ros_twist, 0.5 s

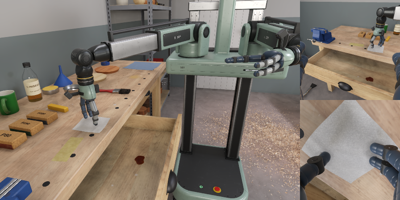R 582 -523 908, 0 0 -100, -64 -77 0, 59, tips 0 -39 145, 12 38 146, -12 38 146. L 577 12 1147, 41 -91 -11, -91 -40 -5, 126, tips 0 75 145, 12 -74 147, -12 -74 147. Camera 1222 -106 1292, -89 -24 -39, -25 97 -2

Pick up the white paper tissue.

right_twist: {linear: {x: 0.000, y: 0.000, z: -0.021}, angular: {x: 0.00, y: 0.00, z: 0.00}}
right_gripper: {position: 0.059}
right_thumb: {thumb_x: 0.000, thumb_y: 0.000, thumb_z: 0.000}
right_index: {index_x: 0.000, index_y: 0.000, index_z: 0.000}
right_middle: {middle_x: 0.000, middle_y: 0.000, middle_z: 0.000}
left_twist: {linear: {x: 0.000, y: 0.000, z: 0.000}, angular: {x: 0.00, y: 0.00, z: 0.00}}
left_gripper: {position: 0.126}
left_thumb: {thumb_x: 0.000, thumb_y: 0.000, thumb_z: 0.000}
left_index: {index_x: 0.000, index_y: 0.000, index_z: 0.000}
left_middle: {middle_x: 0.000, middle_y: 0.000, middle_z: 0.000}
